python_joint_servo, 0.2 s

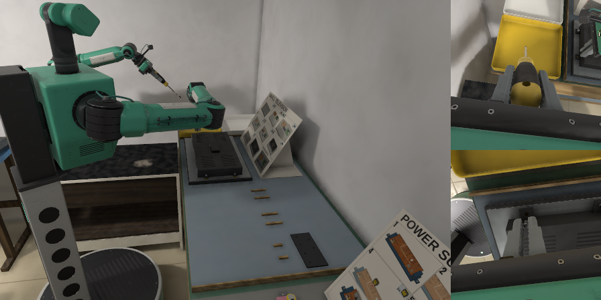R joints 81 4 -85 71 -101 91 3, 636 77 87, 0 0 -100, 89 -45 0, 8. L joints 86 79 -71 118 -91 59 9, 588 360 300, 62 -35 -70, -51 -86 -1, 33. Torso joints 649. Base. Camera -192 -1116 684, 58 68 -45, 77 -64 3
right.servo_j([1.405, 0.066, -1.481, 1.234, -1.755, 1.582, 0.059])
right.gripper.move(0.008)
left.servo_j([1.501, 1.387, -1.239, 2.052, -1.592, 1.026, 0.160])
left.gripper.move(0.033)
torso.move(0.649)
base.move(0.000, 0.000, 0.000)

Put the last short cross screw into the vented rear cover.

right.servo_j([1.397, 0.062, -1.487, 1.223, -1.761, 1.573, 0.054])
right.gripper.move(0.000)
left.servo_j([1.501, 1.388, -1.238, 2.052, -1.592, 1.025, 0.160])
left.gripper.move(0.000)
